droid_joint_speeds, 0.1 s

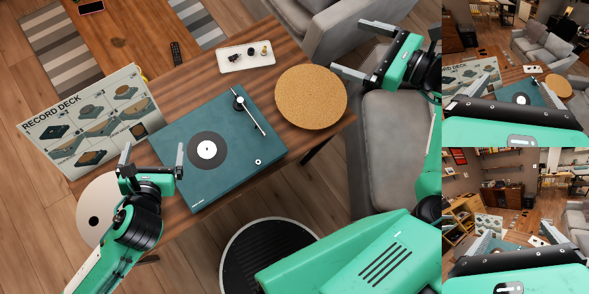R joints 70 51 -15 136 -109 88 34, 485 -219 642, 83 47 -30, 51 -86 7, 110. L joints 62 73 -34 141 68 -65 -138, 501 244 507, 80 -39 -46, -44 -90 0, 110. Torso joints 713. Base. Camera 235 204 1247, 26 -13 -96, -43 -90 0

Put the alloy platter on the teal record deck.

[-0.04, 0.02, 0.03, -0.01, 0.01, -0.02, -0.02, 0.00, 0.02, -0.05, -0.02, 0.00, -0.02, -0.05, 0.01, 0.00, 0.000, -0.093, 0.246, -0.05]
